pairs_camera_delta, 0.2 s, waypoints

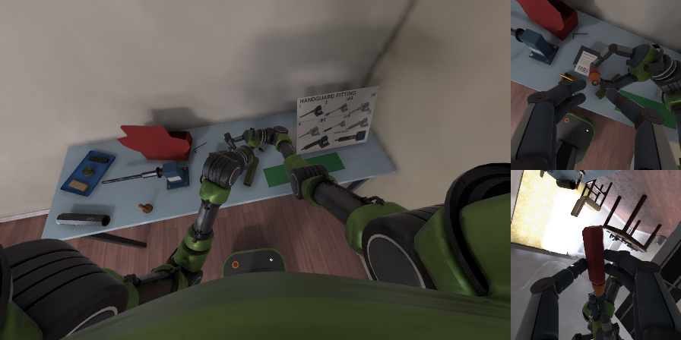R -99 -62 813, -73 66 -18, 62 75 22, 19, tips 0 -18 145, 12 18 146, -12 18 146. L -76 -49 708, -24 -8 97, 88 -44 18, 28, tips 0 23 145, 12 -22 146, -12 -22 146. Base. Camera 961, 0 -47 -88

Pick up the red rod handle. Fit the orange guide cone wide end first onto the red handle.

R: position x=+2 y=+2 z=-3 rotation rx=+0.2 ry=-0.1 rz=+0.0 grip=-15 thumb thumb_x=+0 thumb_y=+25 thumb_z=-11 index index_x=+0 index_y=-26 index_z=-13 middle middle_x=+0 middle_y=-26 middle_z=-13 | L: position x=+2 y=+3 z=-3 rotation rx=+0.2 ry=-0.1 rz=+0.1 grip=-1 thumb thumb_x=+0 thumb_y=+0 thumb_z=+0 index index_x=+0 index_y=+0 index_z=+0 middle middle_x=+0 middle_y=+0 middle_z=+0
